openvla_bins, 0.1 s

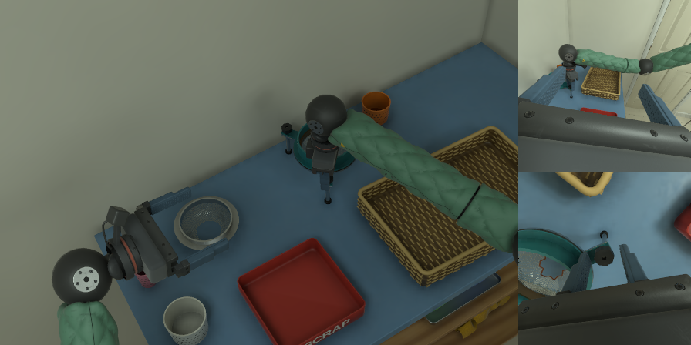R 161 11 1519, 9 63 77, -24 76 -60, 45. L -94 77 1051, 83 -39 39, 55 66 -51, 110. Camera 1288, -9 -63 -77

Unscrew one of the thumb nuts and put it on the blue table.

128 128 128 128 128 128 11 128 128 128 128 128 128 255
